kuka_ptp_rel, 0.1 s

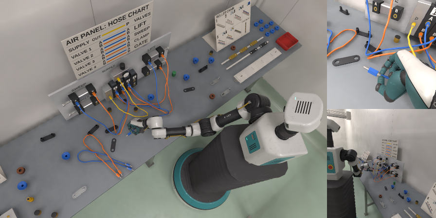R joints 27 -1 66 -16 -51 64, 638 -248 910, 34 31 -89, 66 -75 -1, 0, tips 18 37 106, 19 53 108, 7 45 63, -10 42 56, -22 41 51. Torso joints 462. Base. Camera 652 239 2301, -16 -41 -90, -99 13 11

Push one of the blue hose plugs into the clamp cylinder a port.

PTP_REL {A1 0.26, A2 -0.04, A3 2.37, A4 -1.04, A5 -2.35, A6 4.25}
